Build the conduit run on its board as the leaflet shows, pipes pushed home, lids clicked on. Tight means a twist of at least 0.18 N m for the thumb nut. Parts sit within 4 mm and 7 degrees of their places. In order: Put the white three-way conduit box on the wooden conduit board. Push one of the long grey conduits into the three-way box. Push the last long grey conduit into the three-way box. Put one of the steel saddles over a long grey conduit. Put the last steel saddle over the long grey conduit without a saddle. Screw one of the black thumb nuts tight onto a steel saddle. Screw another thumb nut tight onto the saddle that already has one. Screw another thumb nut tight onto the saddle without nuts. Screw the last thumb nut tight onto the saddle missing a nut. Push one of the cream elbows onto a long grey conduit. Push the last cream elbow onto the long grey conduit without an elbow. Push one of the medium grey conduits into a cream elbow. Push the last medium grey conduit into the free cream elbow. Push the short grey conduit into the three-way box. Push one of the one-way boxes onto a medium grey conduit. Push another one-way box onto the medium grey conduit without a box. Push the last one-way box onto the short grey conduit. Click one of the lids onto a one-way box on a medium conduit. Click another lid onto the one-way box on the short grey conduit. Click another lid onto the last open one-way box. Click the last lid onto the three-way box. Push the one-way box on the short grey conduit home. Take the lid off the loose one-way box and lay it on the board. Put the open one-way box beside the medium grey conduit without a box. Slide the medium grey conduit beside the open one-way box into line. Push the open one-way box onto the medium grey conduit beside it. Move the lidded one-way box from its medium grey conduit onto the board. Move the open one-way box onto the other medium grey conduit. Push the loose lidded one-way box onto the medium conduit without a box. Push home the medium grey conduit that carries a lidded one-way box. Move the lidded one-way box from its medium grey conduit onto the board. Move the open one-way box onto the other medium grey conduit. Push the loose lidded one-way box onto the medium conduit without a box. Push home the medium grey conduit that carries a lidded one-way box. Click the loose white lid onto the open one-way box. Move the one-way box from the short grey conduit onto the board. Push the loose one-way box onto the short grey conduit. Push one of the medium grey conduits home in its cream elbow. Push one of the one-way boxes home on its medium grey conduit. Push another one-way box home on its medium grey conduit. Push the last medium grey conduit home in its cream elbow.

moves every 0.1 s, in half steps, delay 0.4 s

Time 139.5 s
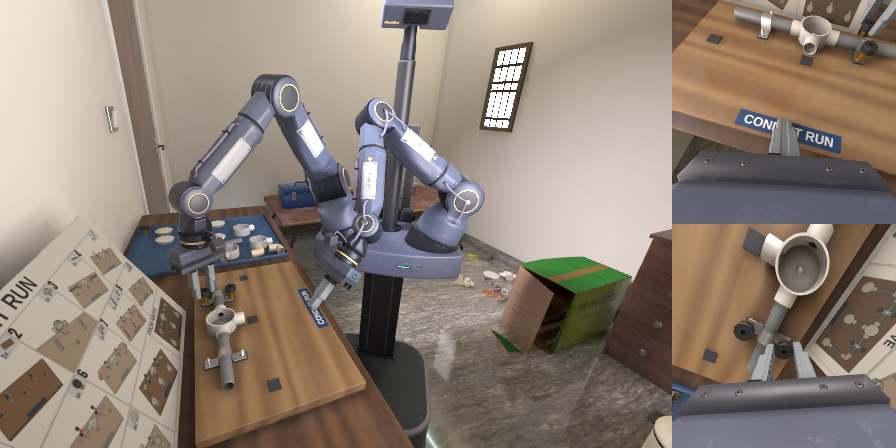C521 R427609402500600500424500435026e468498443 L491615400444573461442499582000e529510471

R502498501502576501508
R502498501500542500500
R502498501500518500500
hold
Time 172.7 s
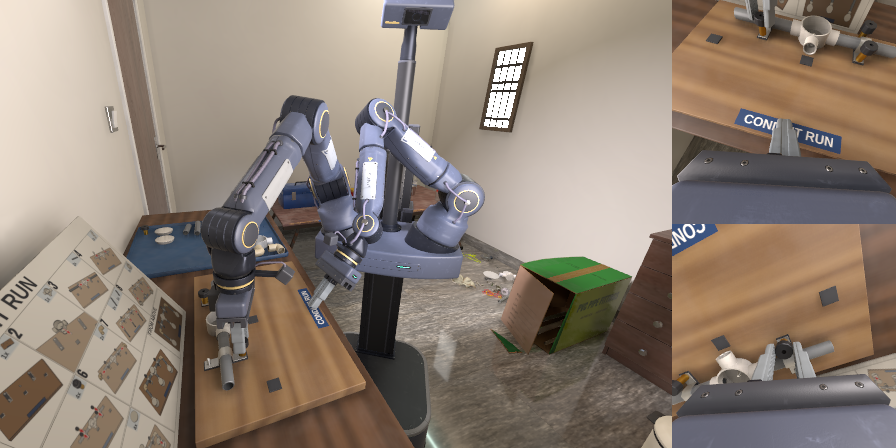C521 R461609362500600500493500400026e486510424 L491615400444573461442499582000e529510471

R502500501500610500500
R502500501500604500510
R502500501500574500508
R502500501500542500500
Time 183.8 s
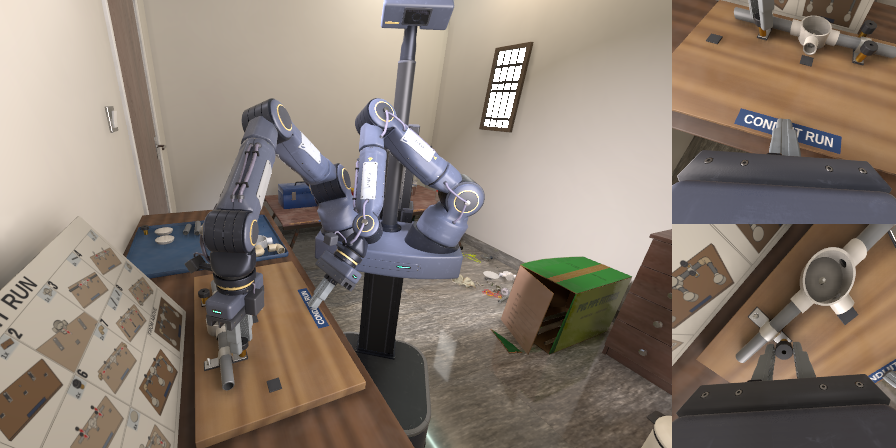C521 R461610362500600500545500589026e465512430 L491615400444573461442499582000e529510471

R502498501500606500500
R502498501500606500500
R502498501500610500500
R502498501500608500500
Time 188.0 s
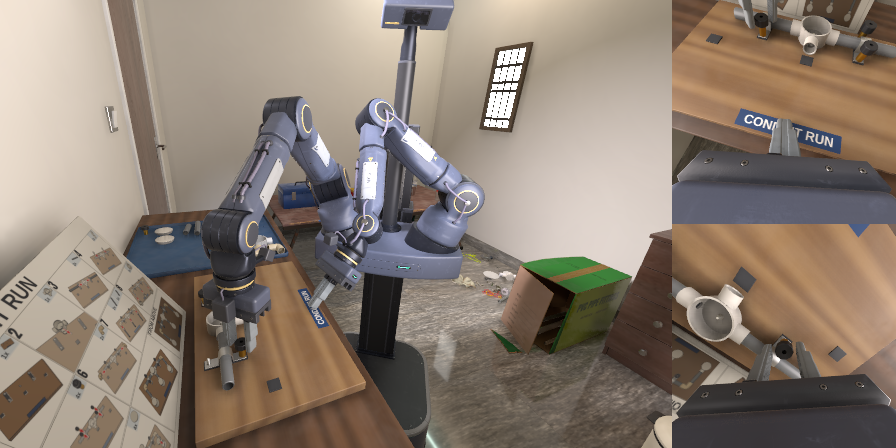C521 R461610362500600500600500493034e474510427 L491615400444573461442499582000e529510471

R502498501500392500500
R502498501500390500500
R502498501500390500500
R502500501500392500500
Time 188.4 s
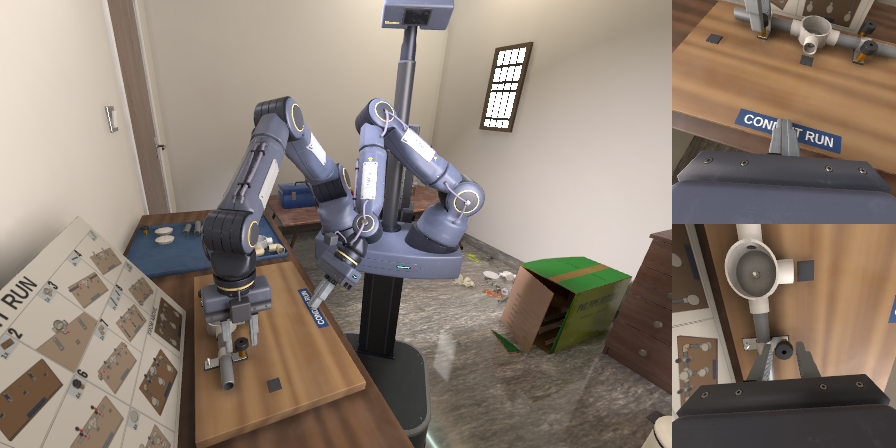C521 R461610362500600500580500560034e468512429 L491615400444573461442499582000e529510471

R502500501500390500500
R504500502500394500500
R504498502500400500489
R502498501500424500500
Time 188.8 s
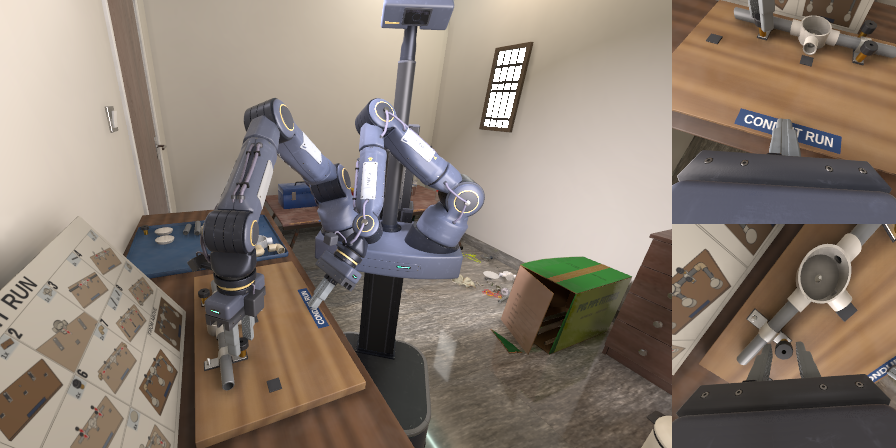C521 R460610362500600500501500600034e462514431 L491615400444573461442499582000e529510471

R502498501500464500500
R502500501500526500500
R503500499500578500500
R502498501500602500500
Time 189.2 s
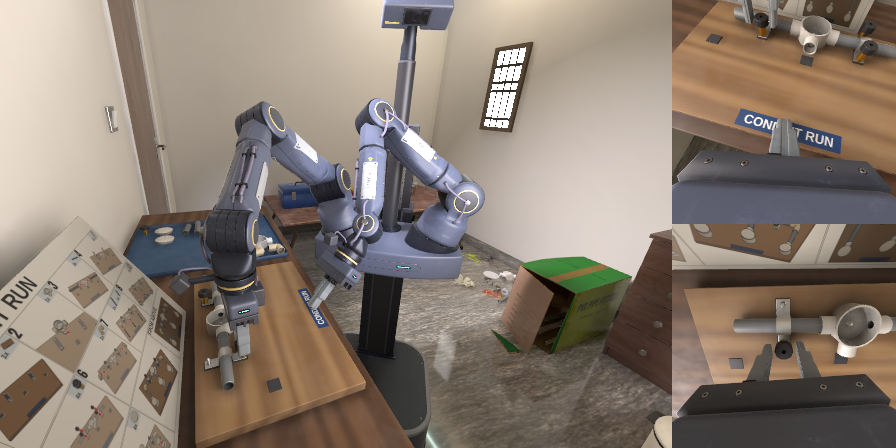C521 R461610362500600500440500580034e458516432 L491615400444573461442499582000e529510471

R502498501500608500500
R502498501500608500496
R502498501499606502500
R502498501499606502500
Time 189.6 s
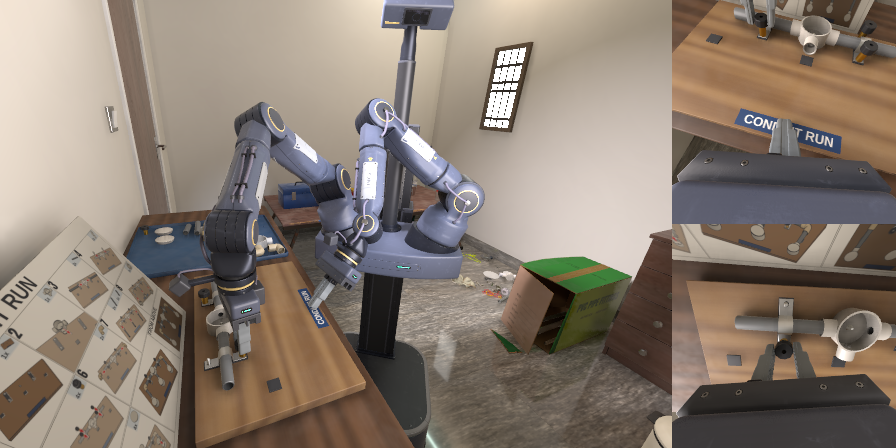C521 R461610362500600500465500594026e460515431 L491615400444573461442499582000e529510471

R502498501500604500500
R502498501500604500500
R501498503500606500500
R501498503500608500500
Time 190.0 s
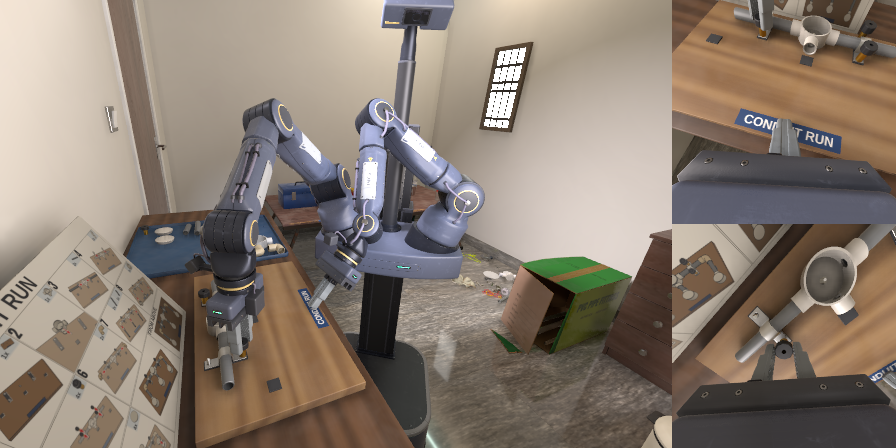C521 R461610362500600500544500590026e466512430 L491615400444573461442499582000e529510471

R501498503502608501500
R503498504502606501500
R504498502500606500500
R504498502500604500500
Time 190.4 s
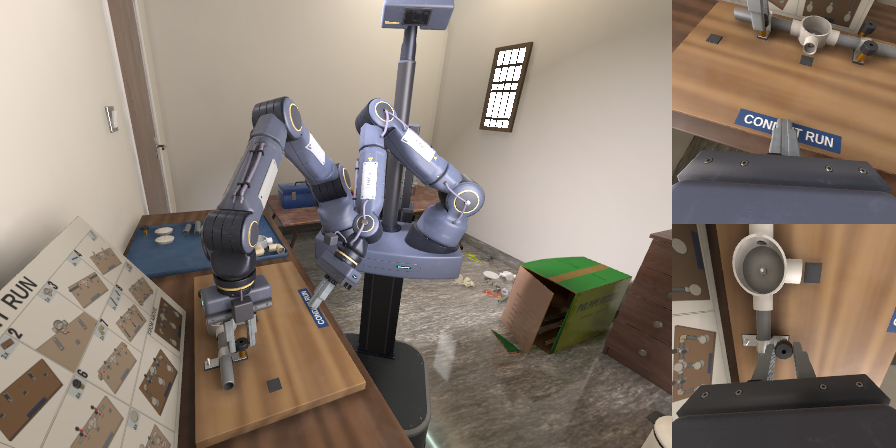C521 R461610362500600500595500532026e471511428 L491615400444573461442499582000e529510471

R504498502500604500500
R504498502500604500500
R504498502500608500500
R504498502500608500500
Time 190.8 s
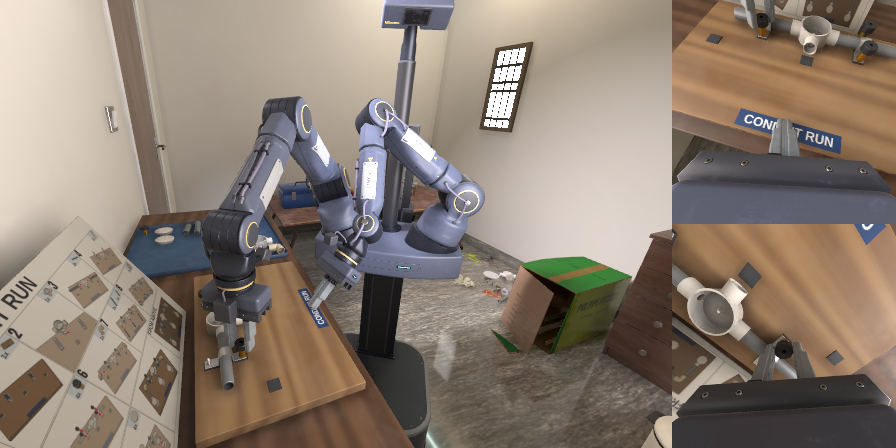C521 R461610362500600500584500446026e477510426 L491615400444573461442499582000e529510471

R504498502500606500500
R504498502500604500500
R504498502500600500490
R502498501500576500500
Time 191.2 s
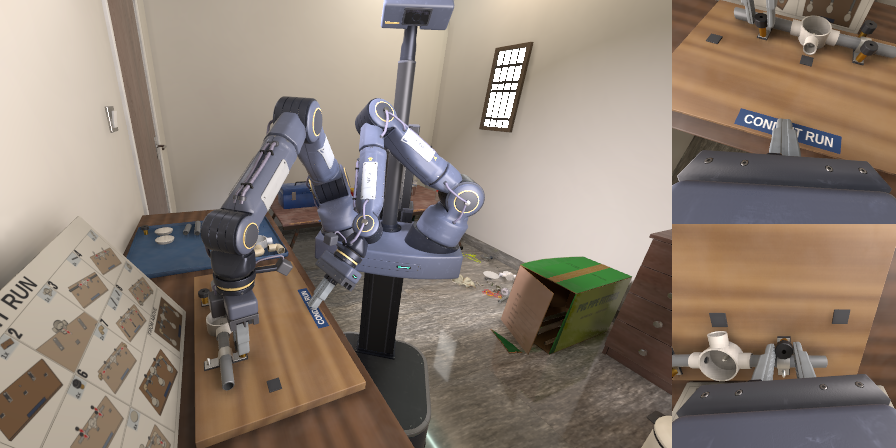C521 R460610362500600500520500402026e483510425 L491615400444573461442499582000e529510471

R501500503500546500500
R501500503502528501500
R501500503502524501500
R502500501500534500500
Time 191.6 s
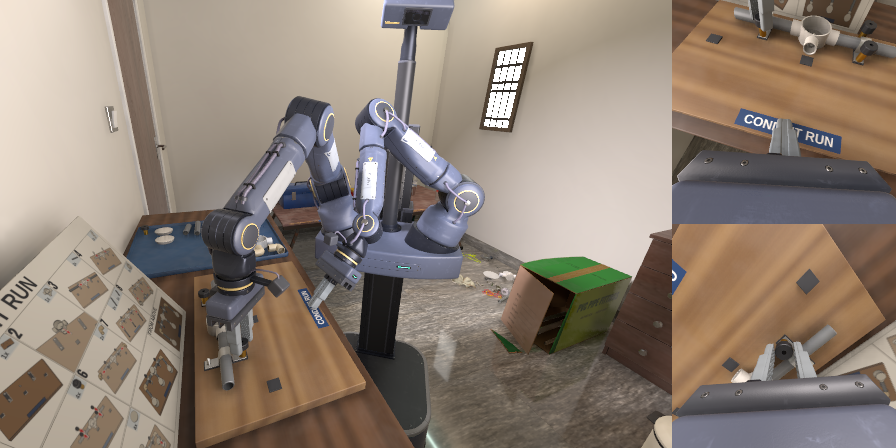C521 R461610362500600500458500409027e489511423 L491615400444573461442499582000e529510471

R502500501500544500500
R502500501500546500500
R502500501500544500500
R502500501500528500500
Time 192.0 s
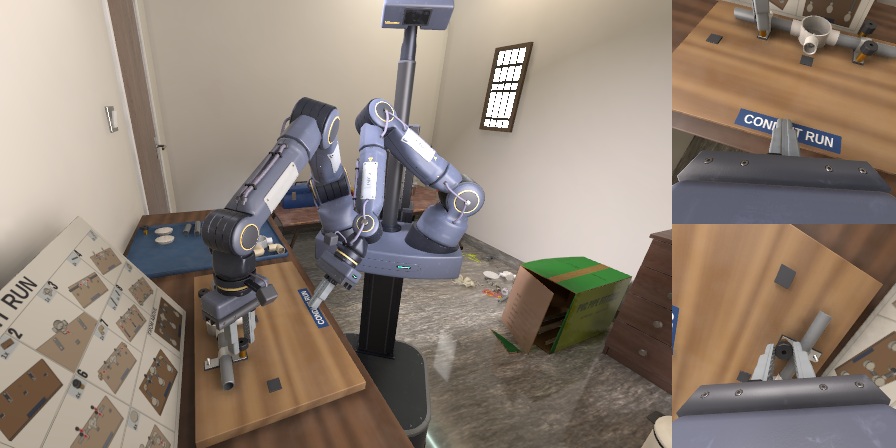C521 R461610362500600500436500424025e491511422 L491615400444573461442499582000e529510471

hold
hold
R502500501500504500510
R502500501500504500508
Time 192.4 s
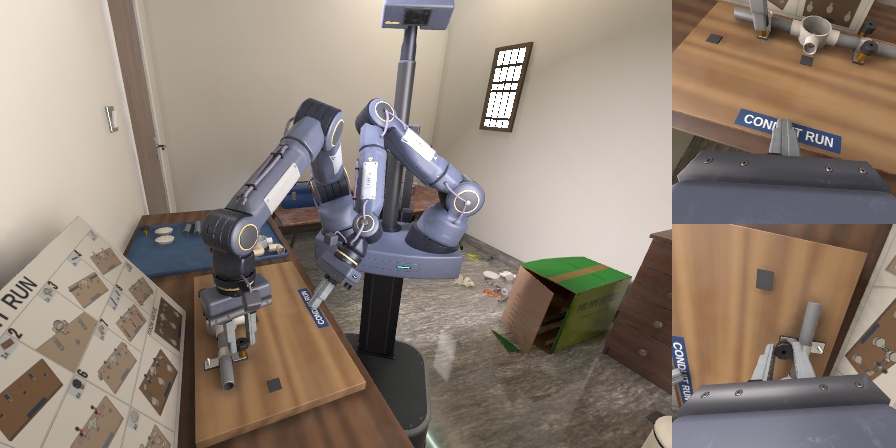C521 R461610362500600500418500442025e493512422 L491615400444573461442499582000e529510471

hold
hold
hold
hold
R502494501 L517530507
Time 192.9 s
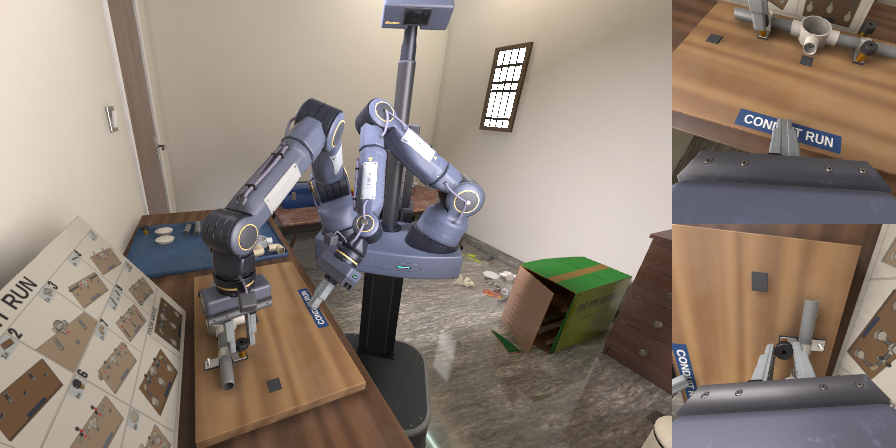C521 R461610362500600500417500444025e493512422 L491615400444573461442499582000e529510471

R500474504 L512516507504500493500
R495454509499496502506 L509496505502500496500
R478452524499490502500 L505472503501500498500
R459466542500482500500 L501448503499500502500
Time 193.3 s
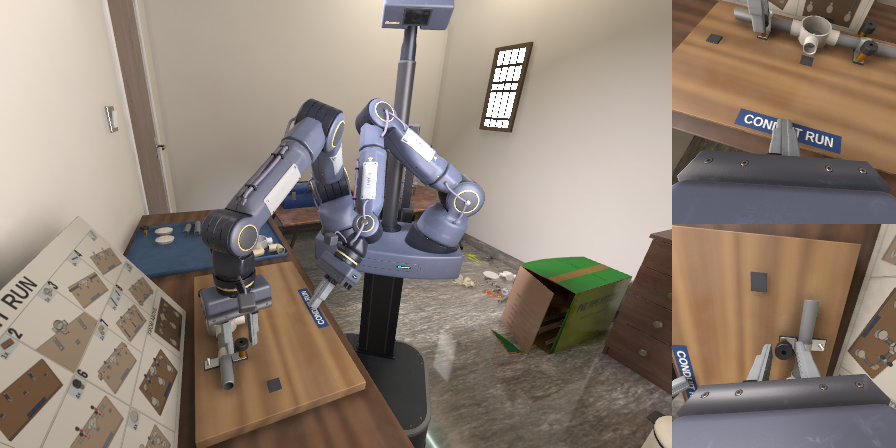C521 R461610362500600500417500445033e493512422 L491615400444573461442499582000e529510471

R442482557500474500500 L505444507e542452502
R430494567500470500500 L510446510e544454503
R428498570502470501500 L511462508e537466499
R429498568502470501500 L509478505e522480498
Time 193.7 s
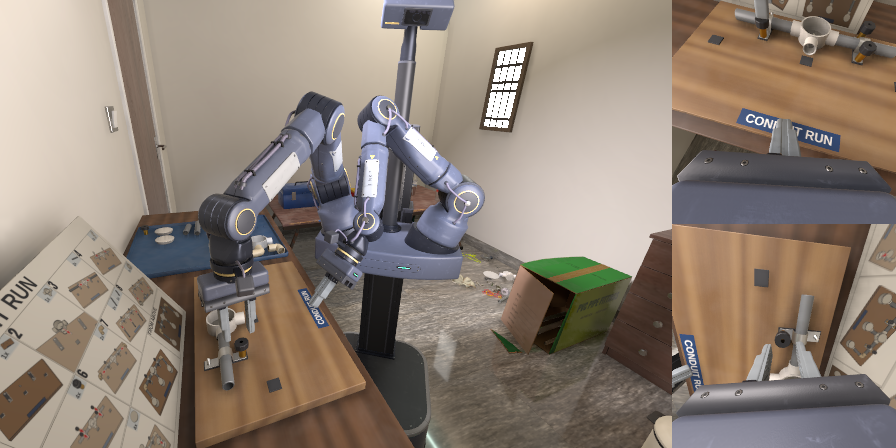C521 R457602365500600500419500441039e490506427 L491610400444573461442499582000e534504471

R425498571500468500500 L505488503e511490497
R426498569500468500500 L504494502e504496497
R428498570500470500500 L504498502e501500498
R428496570500470500500 Le501500498
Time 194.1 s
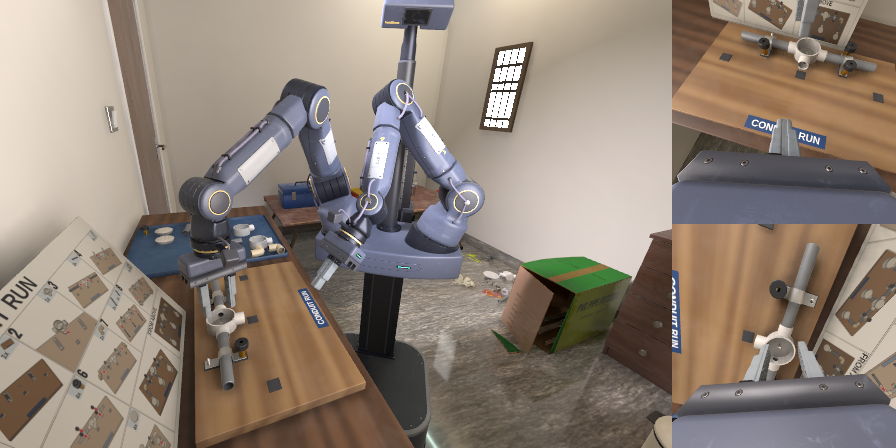C521 R440600381500600500437500423039e480500435 L493600402444573461442499582000e542497471

R428498570502468501500
R427498567502468501500
R429498564500470500500
R439498558500474500500
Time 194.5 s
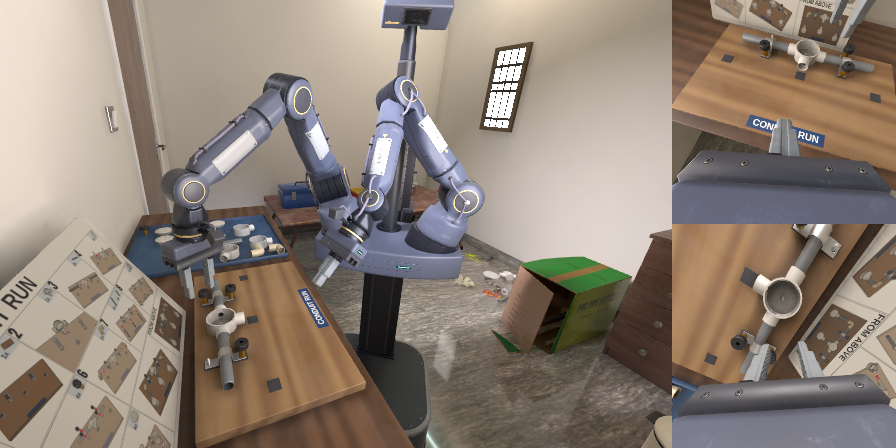C521 R426600395500600500454500411039e470497443 L493600402444573461442499582000e543496471

R457498542499482502500
R472498526499488502500
R485498515500492500500
R493498510
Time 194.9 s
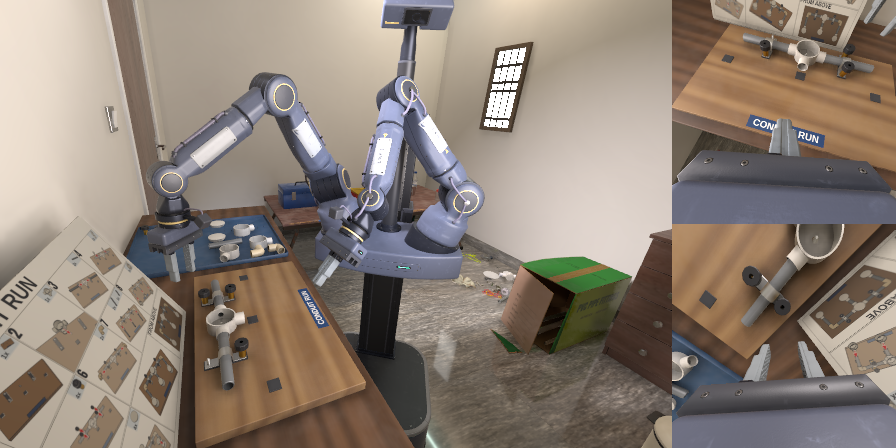C521 R410600409500600500476500403039e461497450 L493600402444573461442499582000e543496471

hold
hold
hold
hold
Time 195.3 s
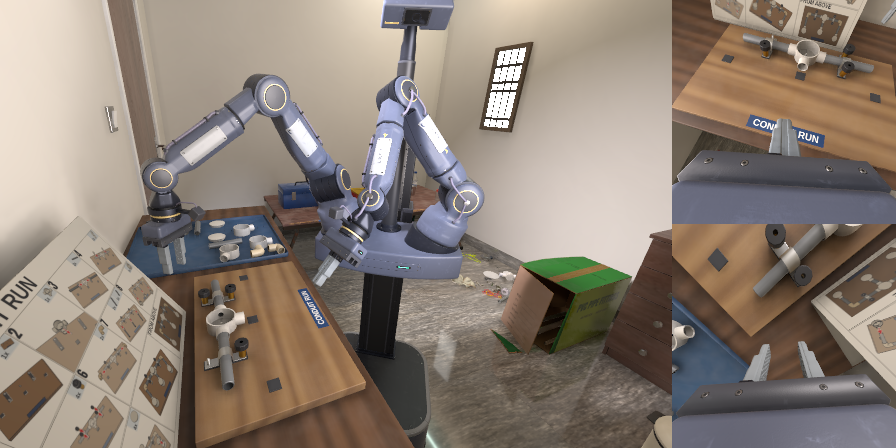C521 R404600415500600500484500401039e458498452 L493600402444573461442499582000e543496471

hold
L503498504
hold
L504498502
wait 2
B499500500
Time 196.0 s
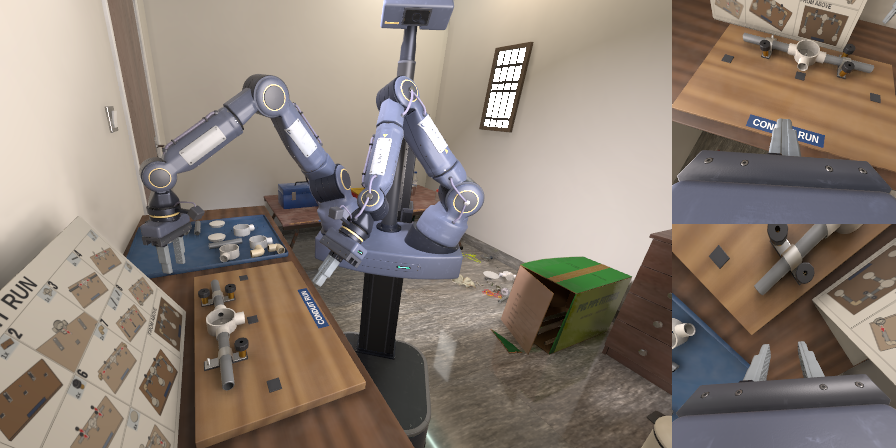C521 R404600415500600500484500401039e458498452 L493600402444573461442499582000e543496471

B493496500
B482488500
B470480500
B460474500
B453470499
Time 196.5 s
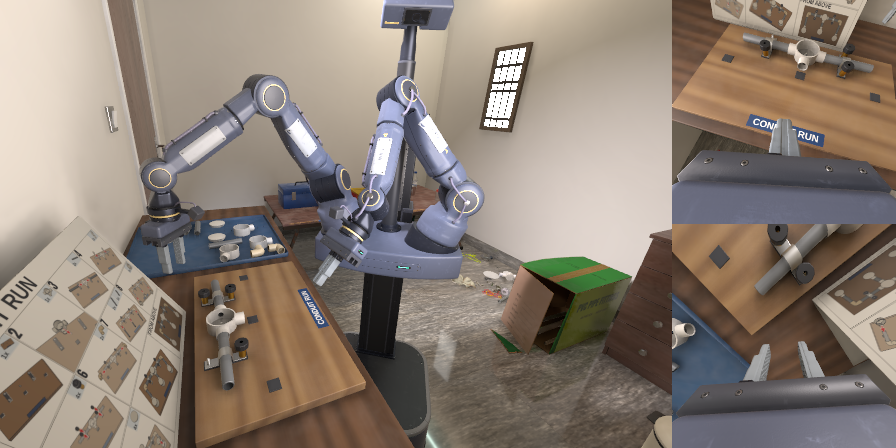C521 R404600416500600500484500401039e458498453 L493600403444573461442499582000e543496472

B451468499
B453469500
R504500497 B459473500
B468479499
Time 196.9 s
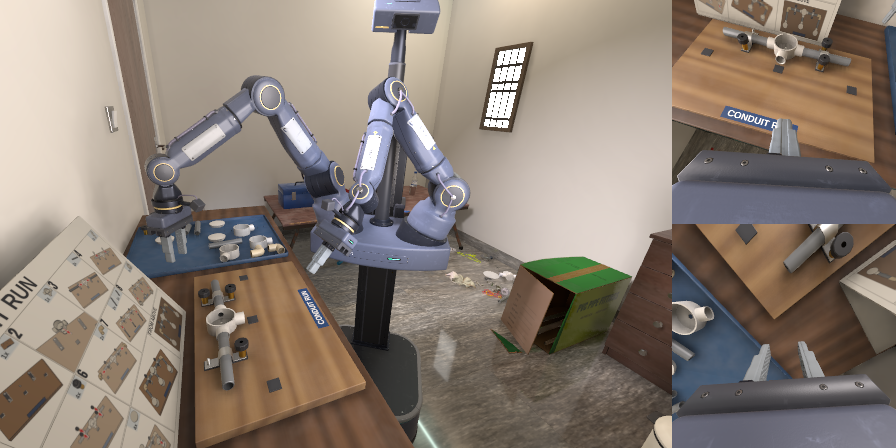C521 R396600438500600500484500401039e451497471 L485599425444573461443499582000e536495491

B479486499
B491495500
hold
hold
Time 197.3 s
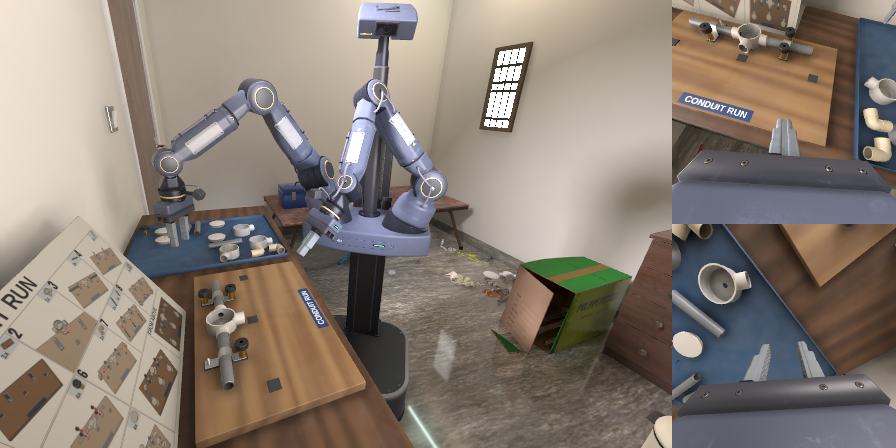C521 R389600455500600500484500401039e443498491 L478599442444573461442500582000e528496510

L501500503
hold
hold
hold
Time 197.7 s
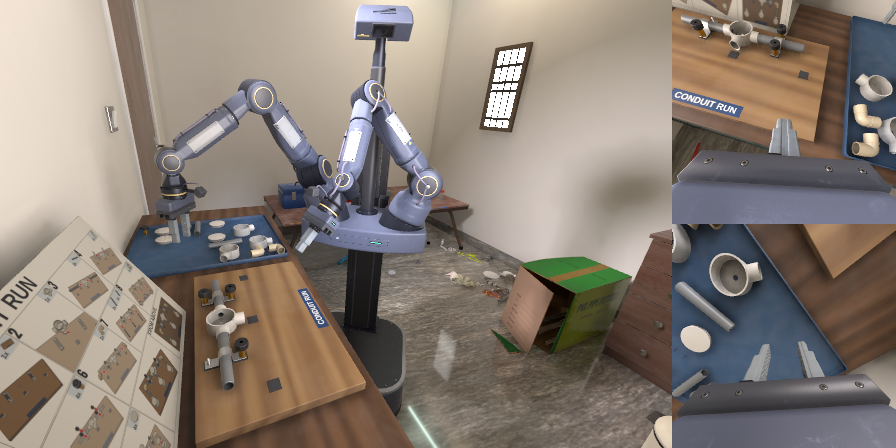C521 R389600457500600500484500401039e443498494 L478600444444573461442499582000e528496513

hold
R480496521500490500500
R455496541500480500500
R431494560500474500500
R425494566500470500500
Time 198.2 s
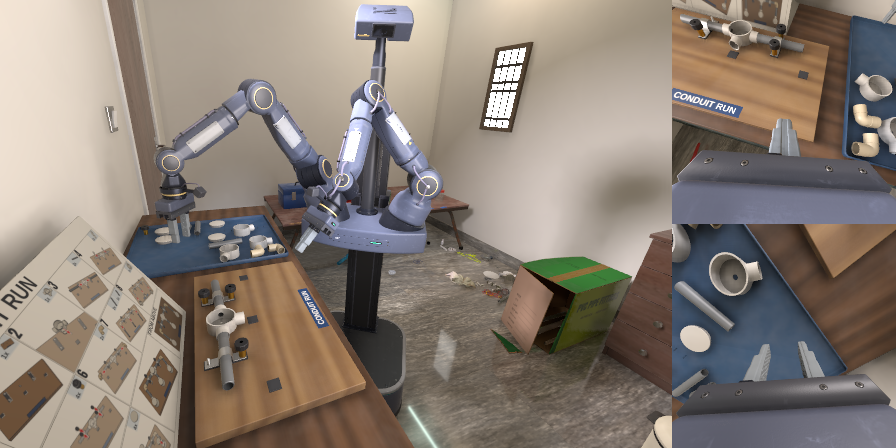C521 R388600457500600500484500401039e442498494 L478600444444573461443499582000e527496513

R421494571500468500500
R418494572500466500500
R419494570499466502500
R418494572499466502500
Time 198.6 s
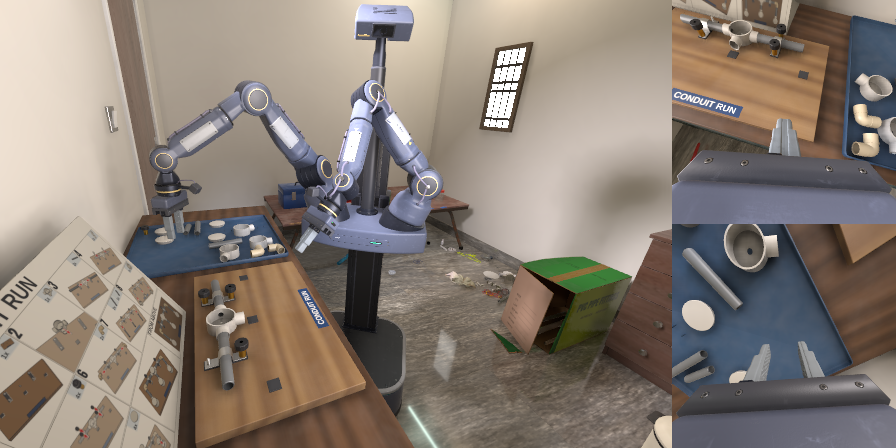C521 R375599469500600500502500400039e435500499 L478600444444573461443499582000e527496513

R421494571500466500500
R417494573500466500500
R418494572499468502500
R418494572499466502500
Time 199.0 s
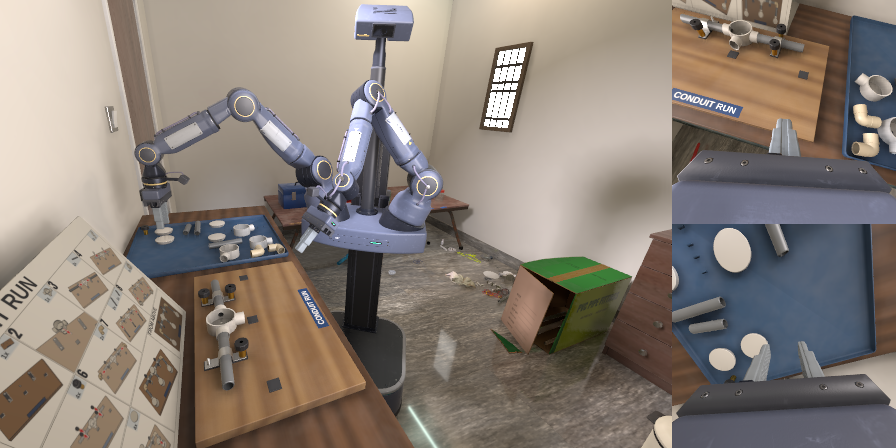C521 R357598484500600500528500404039e425506505 L478600444444573461443499582000e527496513

R427498563500470500500
R437508557502474501500
R459532537499482502500
R482548517499492502500
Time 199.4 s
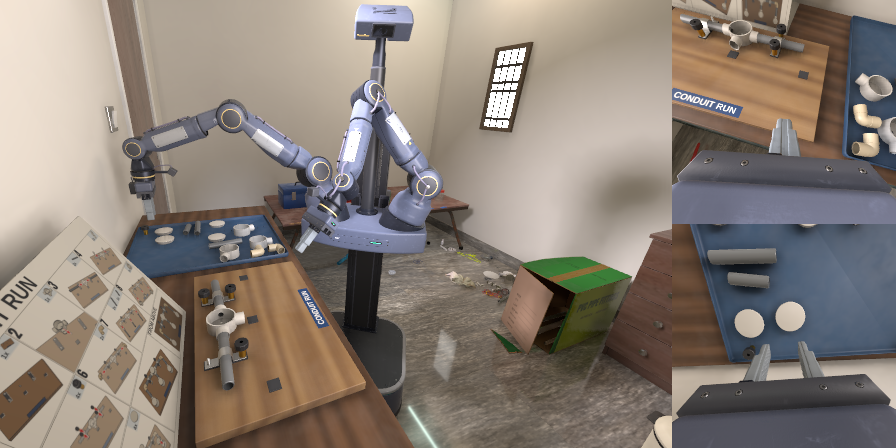C521 R339598500500600500551499414039e414517512 L478600444444573461443499582000e527496513

R494544506
R499530502
R502514501
R504506502
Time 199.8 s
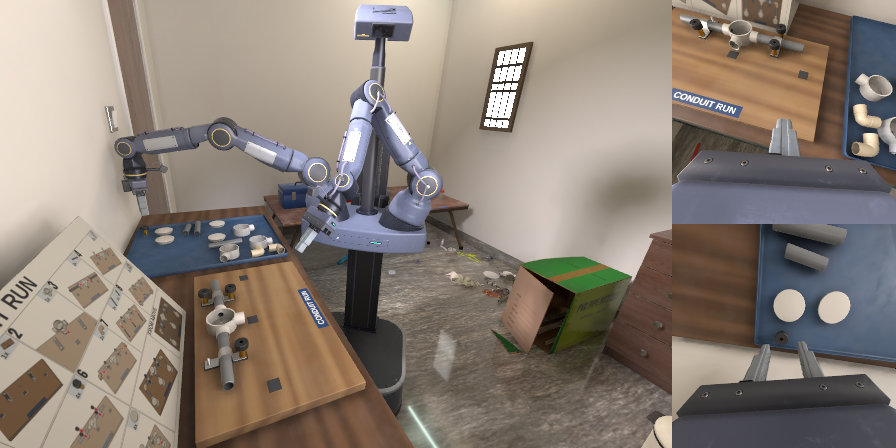C521 R329603509501600500562499422039e406531516 L478600444444573461443499582000e527496513

hold
hold
R502498501
hold
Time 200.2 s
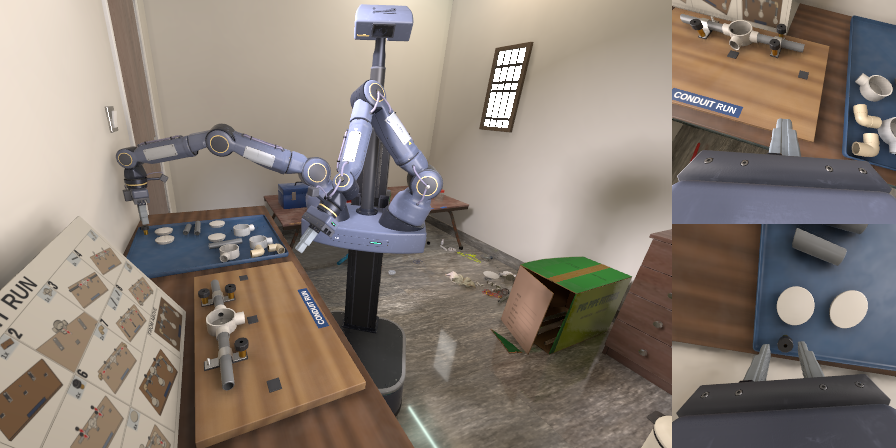C521 R329609509500600500562500422039e405533516 L478600444444573461443499582000e527496513

hold
hold
hold
hold
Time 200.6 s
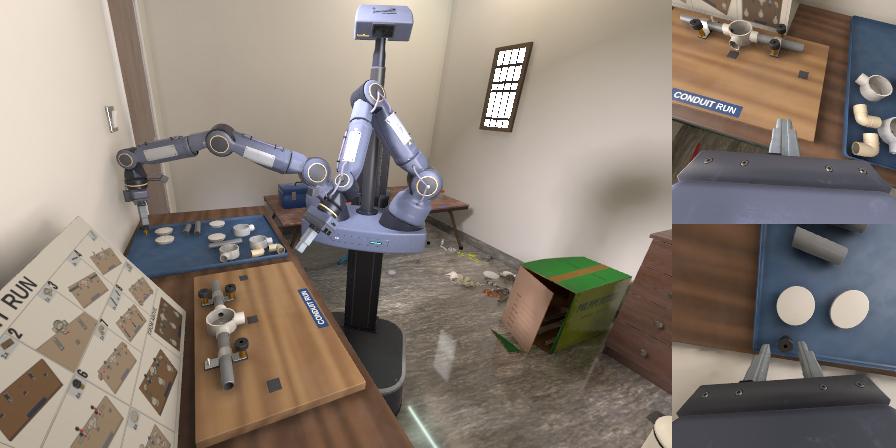C521 R329609509500600500562500422039e405533516 L478600444444573461443499582000e527496513

R505496503
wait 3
R501512498500498500500
R500526496
R499526497
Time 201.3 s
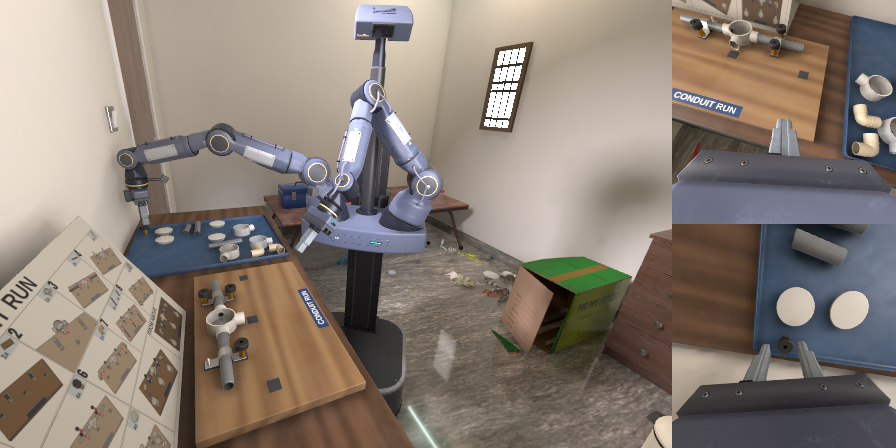C521 R329609509500600500562500422039e405532516 L478600444444573461443499582000e527496513

R501516498499500502500
R504506502
R504502502
hold
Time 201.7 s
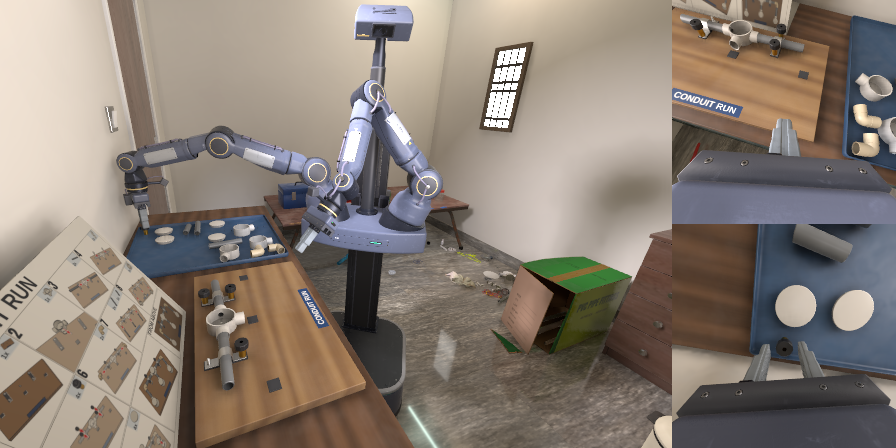C521 R329613508500600500563500422039e404535516 L478600444444573461443499582000e527496513

hold
hold
R504496500500500500461
hold
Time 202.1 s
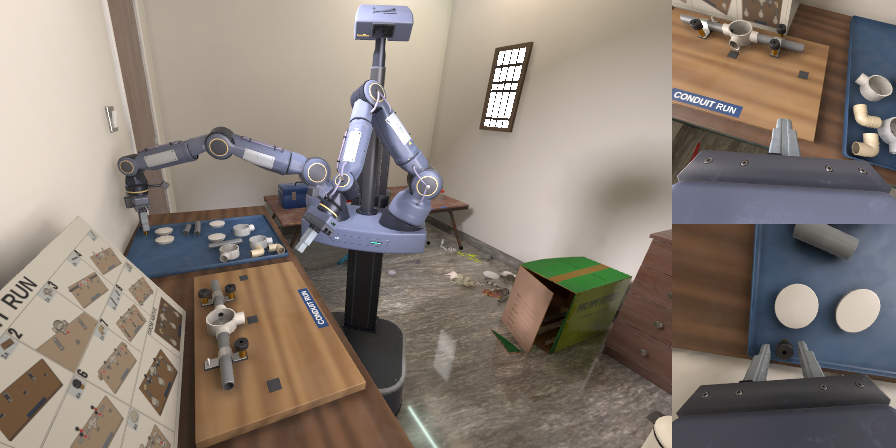C521 R328615508500600500563500422039e404535516 L478600444444573461443499582000e527496513

hold
hold
hold
hold
hold
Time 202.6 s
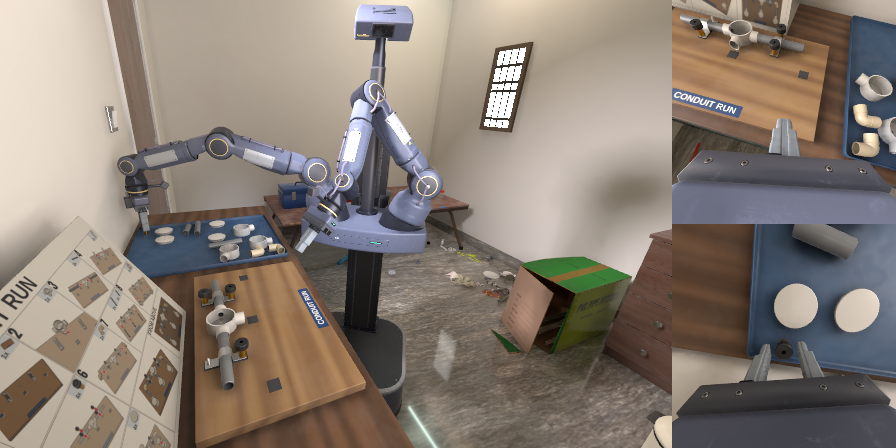C521 R329615508500600500563500422026e404535516 L478600444444573461443499582000e527496513

hold
R502468501
R504436502
R506414501500496500500
R511416497500492500500
R528436481500478500500
R549466468500460500500
